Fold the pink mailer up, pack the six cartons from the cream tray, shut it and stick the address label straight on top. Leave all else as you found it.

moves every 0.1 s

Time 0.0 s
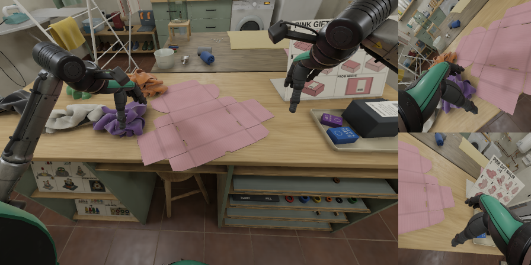C546 R559564347500600500527500596096t515488623i521606624m504606625r487607622l472604602e604547262 L446578350500600500473500404096t515512623i521394624m504394625r487393622l472396602e398580273 E516539

hold
R500497500e501495499 L500497500
R500490499e502484497 L500491499e498490499
R500481499e502471495 L500482499e497480498
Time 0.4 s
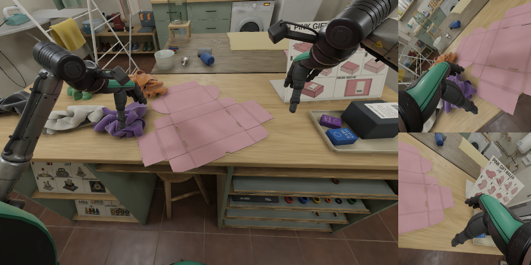C546 R559564347500600501527500596096t515488623i521606624m504606625r487607622l472604602e605546262 L446578350500600500473500404096t515512623i521394624m504394625r487393622l472396602e398581274 E516539

R500474499501500500500e501464494 L500475499501500500500e497473497
R500471498e500462494 L500470499e497470499
R500472499e499465495 L500472499e498471499
R500475500e498467495 L500474500e499473499
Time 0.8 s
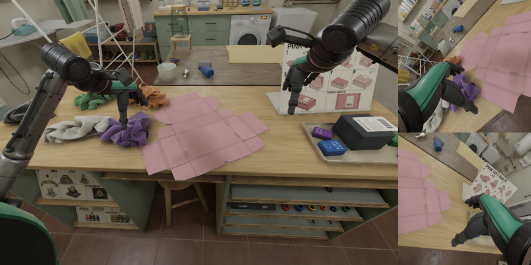C544 R560563351500600501528499596096t515488623i521606624m504606625r487607622l472604602e606543264 L448577354500600500473500404096t515512623i521394624m504394625r487393622l472396602e398580278 E516539

R500477501e498470496 L500478501e499474497
R500479500e498471496 L500479500e499475497
R500479500e498472496 L500479500e499475497
R500479500e498472496 L500478500e499475498
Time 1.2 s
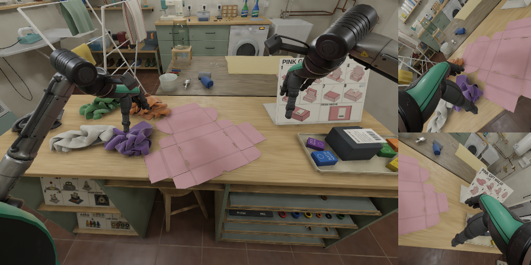C542 R561564354500600501528499596096t515488623i521606624m504606625r487607622l472604602e606541265 L449579357500600500473500404096t515512623i521394624m504394625r487393622l472396602e398580280 E516539

R500478500e498472497 L500478500e499474498
R500480500e498473497 L500480500e499475498
R500482500e498473497 L500482500e499476497
R500488500e499477497 L500487500499500500500e498479495
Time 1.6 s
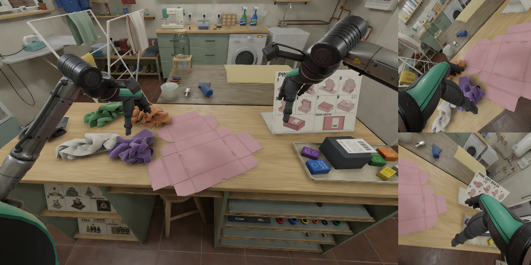C541 R562566357500600501528499596096t515488623i521606624m504606625r487607622l472604602e606539266 L449580360500600500473500404096t515512623i521394624m504394625r487393622l472396602e398579281 E516539

R500495500499500500500e500486498 Le498487496
hold
hold
L500499501
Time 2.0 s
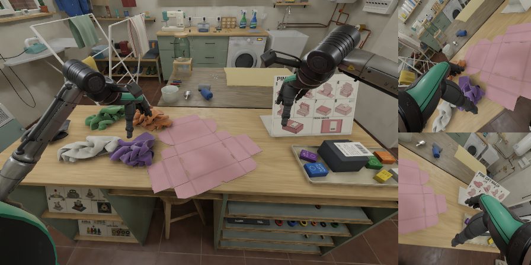C541 R562568357500600500528500596096t515488623i521606624m504606625r487607622l472604602e606538266 L449582360500600499473499404096t515512623i521394624m504394625r487393622l472396602e398579281 E516539

hold
hold
Rt505503501i500503499
Rt534524502i501513494m500508499r500503499
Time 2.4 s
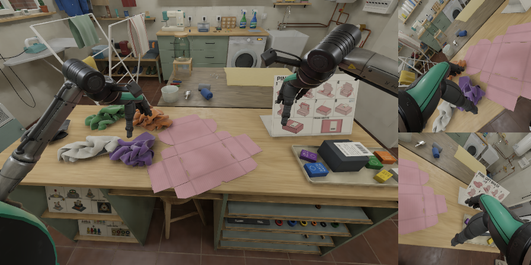C541 R562568357500600500528500596096t518490624i521607624m504607625r487607622l472604602e606538266 L449582360500600499473499404096t515512623i521394624m504394625r487393622l472396602e398579281 E516539

Rt557554489i503522488m500522494r499512496l498504497
Rt553580469i505532477m500535486r497525488l494507495
Rt515588454i504525479m500532484r496528484l491513489
Rt485566461i503515486m501521486r497519486l490516486
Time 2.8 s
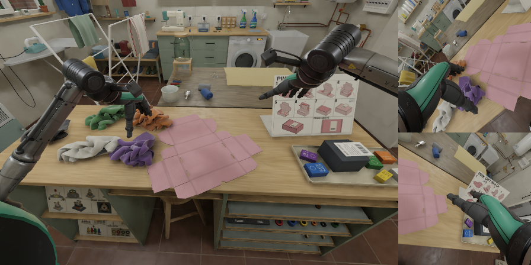C541 R562568357500600500528500596046t577581588i526639603m504644611r484635608l466612597e606538266 L449582360500600499473499404096t515512623i521394624m504394625r487393622l472396602e398579281 E516539

Rm501512489r498510491l494511489
Rt488510495i501501499m500505495
Rt496497506i501496504m500483512r500492506l499501499
Rt492489513i502487512m500425520r502452520l502478512
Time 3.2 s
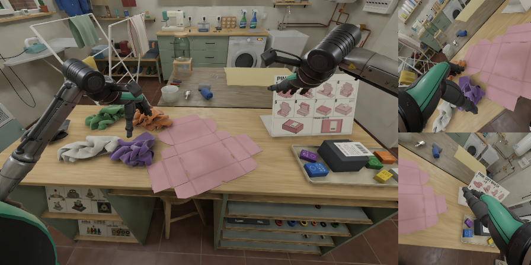C541 R562568357500600500528500596025t558599580i527638603m504640613r483634607l461618591e606538266 L449582360500600499473499404096t515512623i521394624m504394625r487393622l472396602e398578281 E516539

Rt484484516i503481515m501394484r506408498l510436507
Rt478481514i502476515m501414448r507411452l516421475
Rt482489506m501462446r504449438l512446453
Rt490496499i499489505l507483458
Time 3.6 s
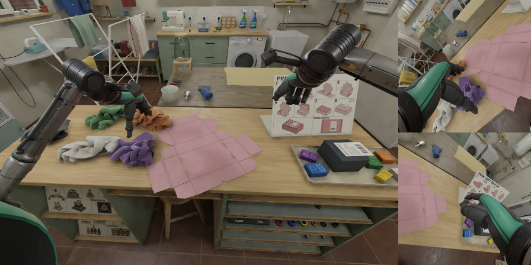C541 R562568357500600500528500596000t535581595i529613620m505539571r490537565l477536565e606538266 L449582360500600499473499404096t515512623i521394624m504394625r487393622l472396602e398578281 E516539

Rt497498499l503500482
Rt500497500m500501494r500500497l501501495
Rt500497502l501500498
R497500500501501502500t499498501r500500499
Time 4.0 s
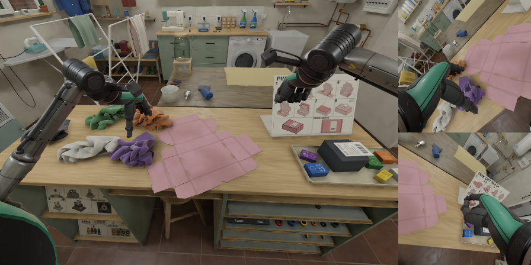C541 R562568357500600500528500596000t534579595i529610622m506540564r490537559l478537555e606538266 L449582360500600499473499404096t515512623i521394624m504394625r487393622l472396602e398578281 E516539

R493502501501502506500
R487503501500503510500
R481504501500504515500e499503501
R475504502500505519500e499504501
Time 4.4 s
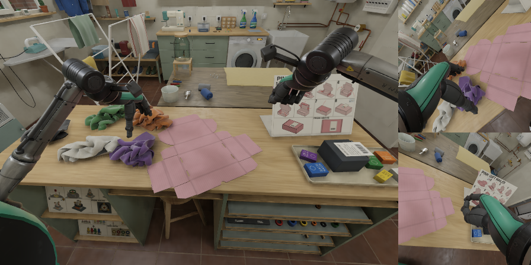C541 R555569358484599501532504595000t533578595i529610622m506540564r490537559l478537555e606540267 L449582360500600499473499404096t515512623i521394624m504394625r487393622l472396602e398578281 E516539

R471504502500507524500e499506501
R466503501499509529500e499510500
R462500501497512533500e499512499
R459496501495514537500e498512500
